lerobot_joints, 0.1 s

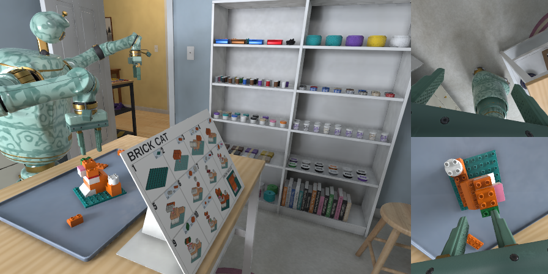R joints 127 97 -105 118 -132 125 41, 366 -478 142, 0 -1 -100, -89 -46 1, 37. L joints 139 61 -106 99 157 -130 98, 478 352 275, -1 0 -100, 23 -97 -1, 110. Torso joints 234. Base. Camera 568 -1284 462, 20 92 -34, 98 -20 2
{"right_j1.pos": 127.2, "right_j2.pos": 96.8, "right_j3.pos": -104.9, "right_j4.pos": 118.1, "right_j5.pos": -131.9, "right_j6.pos": 124.6, "right_j7.pos": 40.8, "right_grip.pos": 34, "left_j1.pos": 139.1, "left_j2.pos": 61.1, "left_j3.pos": -106.3, "left_j4.pos": 99.5, "left_j5.pos": 156.9, "left_j6.pos": -130.2, "left_j7.pos": 98.4, "left_grip.pos": 100, "t1.pos": 233.7, "forward.pos": 0.0, "left.pos": 0.0, "turn_left.pos": 0.0}

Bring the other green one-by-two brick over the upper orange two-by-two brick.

{"right_j1.pos": 124.9, "right_j2.pos": 86.9, "right_j3.pos": -106.6, "right_j4.pos": 110.8, "right_j5.pos": -126.4, "right_j6.pos": 117.0, "right_j7.pos": 52.1, "right_grip.pos": 34, "left_j1.pos": 139.2, "left_j2.pos": 61.1, "left_j3.pos": -106.3, "left_j4.pos": 99.5, "left_j5.pos": 157.0, "left_j6.pos": -130.2, "left_j7.pos": 98.4, "left_grip.pos": 100, "t1.pos": 233.6, "forward.pos": 0.0, "left.pos": 0.0, "turn_left.pos": 0.0}
